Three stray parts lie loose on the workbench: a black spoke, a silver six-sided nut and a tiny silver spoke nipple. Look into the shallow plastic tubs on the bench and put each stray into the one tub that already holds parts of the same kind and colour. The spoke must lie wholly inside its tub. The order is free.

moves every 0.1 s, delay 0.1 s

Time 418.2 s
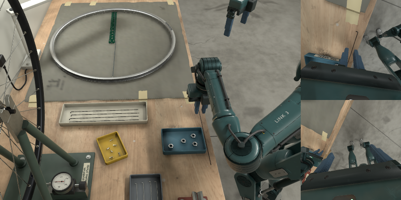C547 R580637470500600500568500574110e640596513 L548692416500600500600500506016e557645341

L502505502
L500501500500500500500
hold
hold
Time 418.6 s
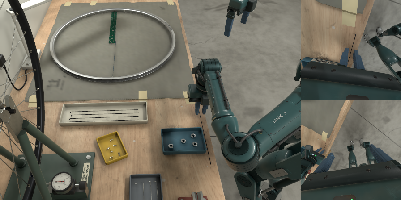C547 R580637470500600500568500574110e640596513 L548694416500600500600500505016e557646342

L501501499
L502504499
L502505499
L502505499
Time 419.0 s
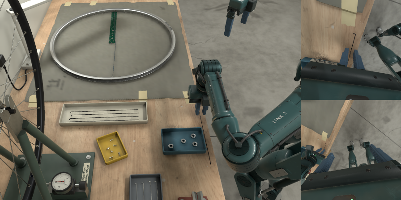C547 R580637470500600500568500574110e640596513 L549695416500600500600500505016e557647342

L501505499
L501505499
L500505500
L500505500
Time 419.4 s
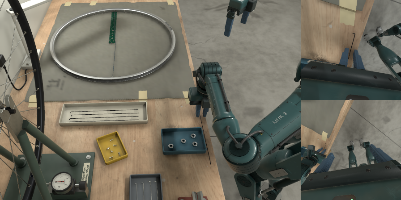C547 R580637470500600500568500574110e640596513 L549697416500600500600500505016e558647341

L500505500
L500505500
L500505500
L500500500
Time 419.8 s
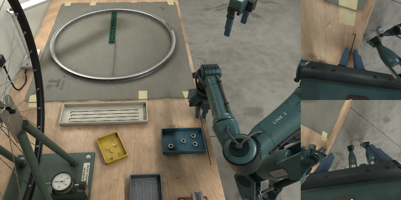C547 R581637470500600500568500574110e640596513 L549699416500600500600500505016e558647341

hold
hold
hold
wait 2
L500500500500500500484
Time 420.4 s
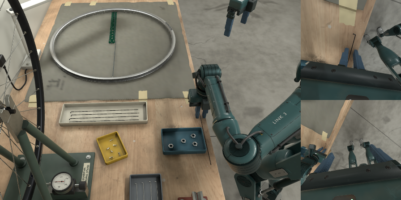C547 R580637470500600500568500574110e640596513 L549699416500600500600500505016e558647341

hold
hold
hold
hold
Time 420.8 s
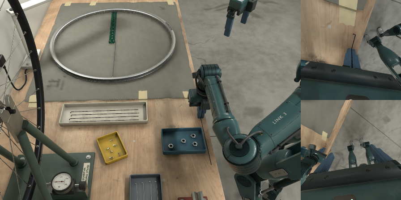C547 R580637470500600500568500574110e640596513 L549699416500600500600500505001e558647341

L500496500
L500491500
L500484500
L500478500
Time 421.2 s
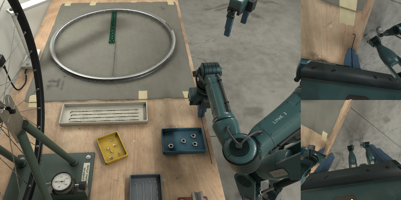C547 R580637470500600500568500574110e640596513 L549695416500600500600500505001e558646341

L500481500
L500491500
hold
hold
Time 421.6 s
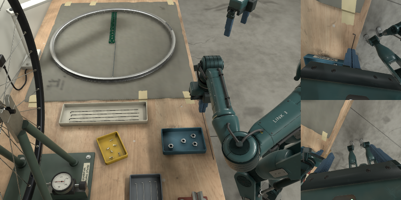C547 R580637470500600500568500574110e640596513 L549690415500600500600500505001e557645341

L491494501500506500500
L482487501500511500500
L474485500500515500500
L470487500500518500500
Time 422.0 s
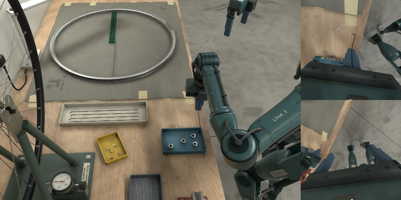C547 R580637470500600500568500574110e640596513 L542686416500600500600500490001e555643343

L468490500500519500500
L468493501500519500500
L469495501500519500500
L470496500500519500500
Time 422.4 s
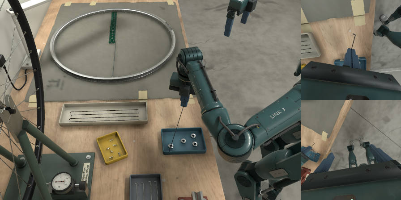C547 R580637470500600500568500574110e640596513 L528682416501600500593499462001e553642347

L471497500500519501500
L471498500500519501500
L471499500500519501500
L472500501500519500500
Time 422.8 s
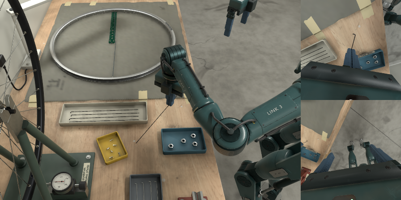C547 R580637470500600500568500574110e640596513 L515681416500600500578500437001e550641352

L472500501500519500500
L471501500500519501500
L471502500500519501500
L471503500500519500500
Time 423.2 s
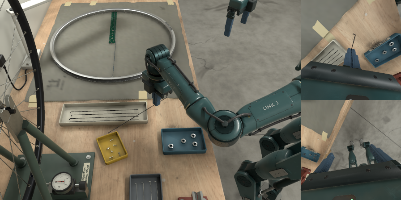C547 R580637470500600500568500574110e640596513 L503682417500600500557500418001e548640358

L471504500500519500500
L470505501501519501500
L469507501501519501500
L468508500500519501500
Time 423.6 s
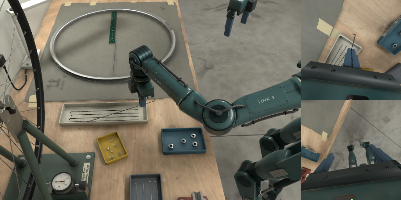C547 R580637470500600500568500574110e640596513 L490684417500600500531500405001e545639367

L470510500500518501500
L473512501500516501500
L479513501500513501500
L485512500500509501500
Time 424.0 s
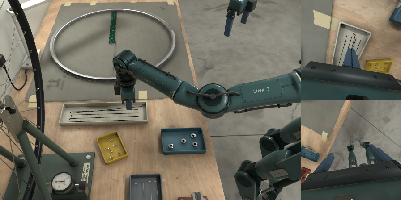C547 R580637470500600500568500574110e640596513 L478689417500600500508500400001e543635380

L492507500500505500500
hold
hold
hold
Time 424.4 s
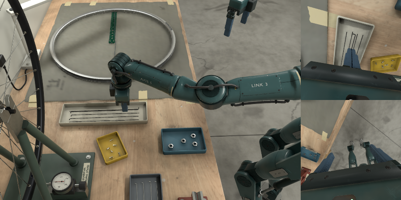C547 R580637470500600500568500574110e640596513 L476691418500600500503500400001e543634384

L500501500
L501502499
L503503499
L503504499
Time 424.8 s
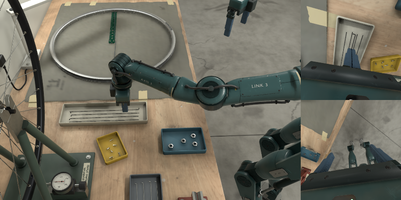C547 R580637470500600500568500574110e640596513 L477691417500600500503500400001e543635382

L503504500
L504504499
L504504499
L502504499
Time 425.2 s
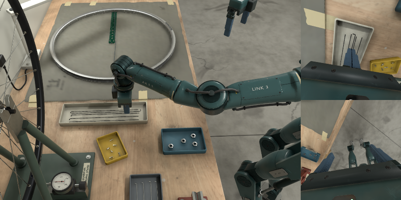C547 R580637470500600500568500574110e640596513 L478693417500600500503500400001e544637380

L500505500
L500506500
L500506500
L500506500
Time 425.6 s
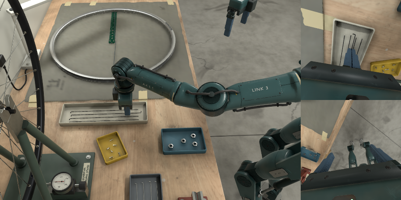C547 R580637470500600500568500574110e640596513 L478696417500600500503500400001e544638380

L500505501
hold
hold
hold
L500500500500500500510
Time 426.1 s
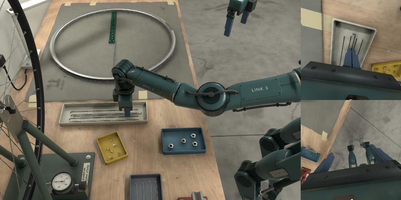C547 R580637470500600500568500574110e640596513 L478697417500600500503500400001e544638381

L500500500500500500508
hold
hold
L500493500
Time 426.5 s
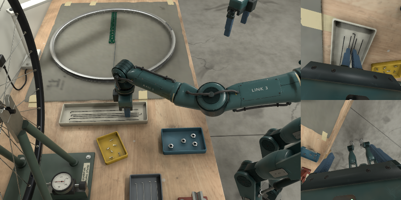C547 R580637470500600500568500574110e640596513 L478697417500600500503500400007e544638381

L500482500
L501474499500500501540
L503472498500500500540
L508470498500500500540
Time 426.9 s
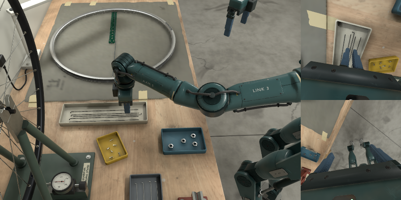C547 R580637470500600500568500574110e640596513 L479687416500600500503500400019e543636377

L514466497500500500540
L521465495500500499540
L526468493500500499540
L531474492500500499540
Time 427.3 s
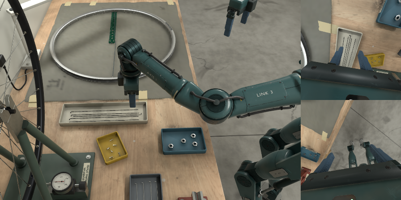C547 R580637470500600500568500574110e640596513 L487672414499600500503500400055e544634367

L535478491500500499540e507496467
L533483491500500499540e506492470
L526490493500500499537e505490476
L516496496
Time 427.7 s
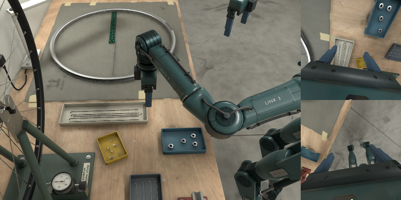C547 R581637470500600500568500574110e640596513 L501665411499600500503500400091e546631354

L507499498
hold
hold
hold
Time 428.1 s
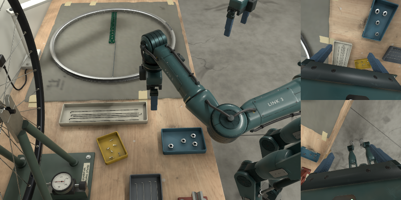C547 R580637470500600500568500574110e640596513 L503665410500600500503500400110e547630353

hold
hold
hold
hold
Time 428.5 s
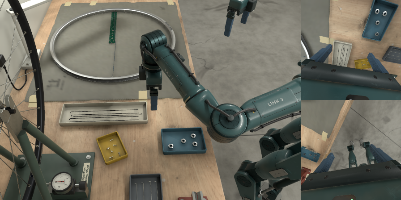C547 R580637470500600500568500574110e640596513 L503665410500600500503500400110e547630353

hold
hold
hold
hold
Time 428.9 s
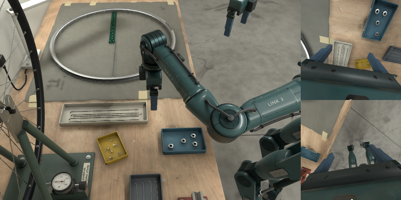C547 R580637470500600500568500574110e640596513 L503665410500600500503500400110e547630353

done
